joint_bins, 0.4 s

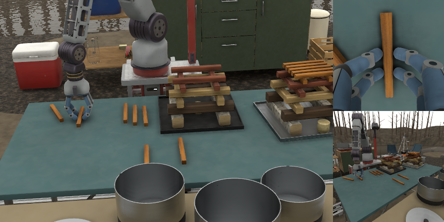R joints 41 31 128 0 22 -131, 623 -281 17, 0 0 -100, 0 100 0, 16, tips 18 -16 147, 18 16 147, -18 16 147, -18 -16 147. Torso joints 357. Base. Camera 2272 8 820, -90 2 -44, 5 100 -4

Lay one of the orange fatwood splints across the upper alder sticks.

128 128 128 128 128 128 0 128 135 125 128 117 123 128 117 123 128 140 123 128 128 128 128
